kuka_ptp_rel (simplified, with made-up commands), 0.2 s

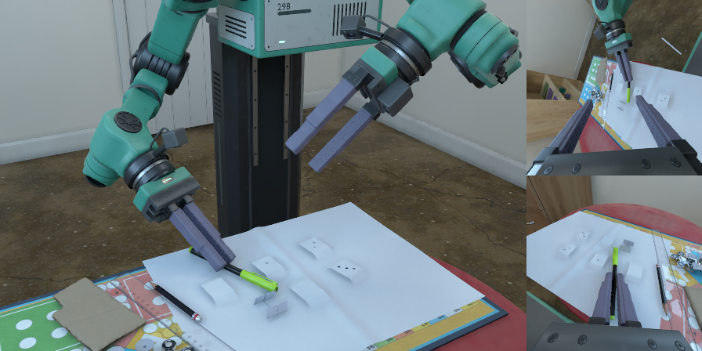R joints -46 0 39 116 -96 58 -82, 323 -289 18, 76 33 -56, 40 -92 0, 8. L joints 53 8 -55 82 -100 74 -100, 379 -191 173, -14 -71 -69, -44 67 -60, 80. Torso joints 567. Camera 875 -525 430, -79 43 -43, 48 88 0

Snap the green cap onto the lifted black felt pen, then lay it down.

R: PTP_REL {A1 0.22, A2 0.24, A3 -0.02, A4 -0.25, A5 -0.12, A6 0.02, A7 0.19}
R: GRIP(23.3)
L: PTP_REL {A1 0.01, A2 -0.04, A3 -0.01, A4 -0.07, A5 0.00, A6 0.00, A7 -0.03}
